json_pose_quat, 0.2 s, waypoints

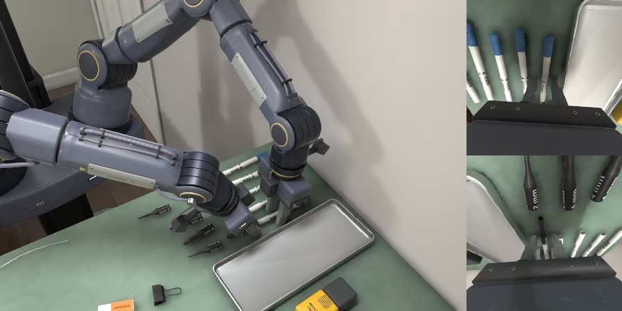R 556 228 17, 8 46 -88, -98 18 0, 30. L 568 292 15, -2 -10 -99, 99 -17 0, 28. Camera 947 -128 728, -56 45 -70, 64 77 -1
{"right": {"position": [0.556, 0.228, 0.017], "rotation": [0.186, -0.622, 0.744, 0.156], "gripper": 0.030}, "left": {"position": [0.568, 0.292, 0.015], "rotation": [0.033, 0.763, 0.644, -0.041], "gripper": 0.028}}

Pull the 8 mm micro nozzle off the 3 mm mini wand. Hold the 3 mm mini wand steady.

{"right": {"position": [0.557, 0.228, 0.017]}, "left": {"rotation": [0.033, 0.765, 0.642, -0.041]}}
